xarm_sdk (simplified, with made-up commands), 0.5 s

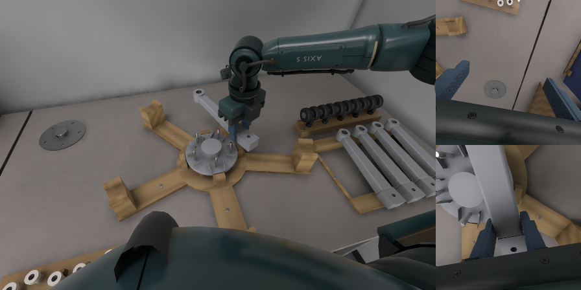R 463 -175 131, -1 0 -100, 42 -91 0, 35. L 386 388 424, 0 0 -100, 0 100 0, 110. Base. Head -15 49. Camera 105 -20 526, 63 -17 -76, -26 -97 0
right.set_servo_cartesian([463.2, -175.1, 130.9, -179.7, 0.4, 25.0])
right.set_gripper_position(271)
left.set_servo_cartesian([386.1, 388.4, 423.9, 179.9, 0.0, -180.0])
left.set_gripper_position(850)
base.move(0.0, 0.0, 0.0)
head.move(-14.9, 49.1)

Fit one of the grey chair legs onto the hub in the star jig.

right.set_servo_cartesian([540.9, -66.2, 131.6, -179.9, -0.5, 34.9])
right.set_gripper_position(182)
left.set_servo_cartesian([385.9, 388.5, 423.9, 180.0, 0.0, -180.0])
base.move(-0.2, 0.0, 0.0)
head.move(-14.8, 48.9)
